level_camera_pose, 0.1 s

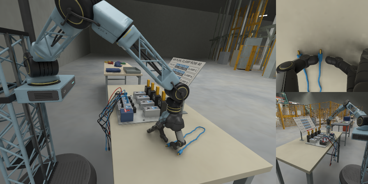R 179 439 517, 1 100 -2, -56 2 83, 18, tips 0 -22 158, 30 122 159, 0 19 160, -30 123 158. Base. Camera 1309, 2 32 95, 100 -5 0
R545610379501600498444502583018t500500500i500500500m500500500r500500500 B500500500

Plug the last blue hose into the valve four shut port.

R545611379501600498444503583018i500503497m500500501r500502499
